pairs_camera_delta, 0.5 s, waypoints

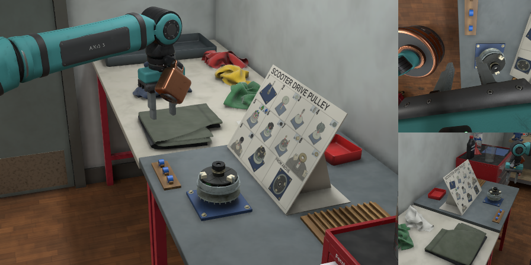R -93 -53 1405, 0 91 42, 86 -21 45, 45. Base. Camera 786, -1 -91 -42

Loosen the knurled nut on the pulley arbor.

position x=+129 y=+66 z=-25 rotation rx=-0.2 ry=+30.7 rz=+13.8
